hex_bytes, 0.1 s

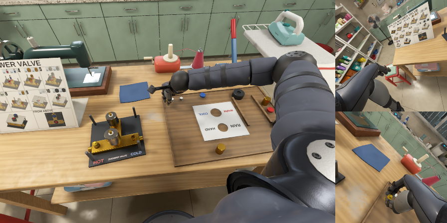R 0 538 516, 0 100 0, -29 0 96, 7, tips 15 34 124, 24 56 126, 7 58 125, -9 40 59, -21 39 54. L -524 279 -102, 0 100 0, 65 0 -76, 96, tips 15 12 123, 21 -106 124, 4 -106 125, -13 -107 122, -28 -104 102. Base. Head -30 50. Camera 592, 0 77 64, 100 0 0

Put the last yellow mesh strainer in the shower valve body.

8C07747B1800800800FFF800800800800800800800800800800800800800800800800800800800800800000800800800800800800800800800800800800800800800800800800800800
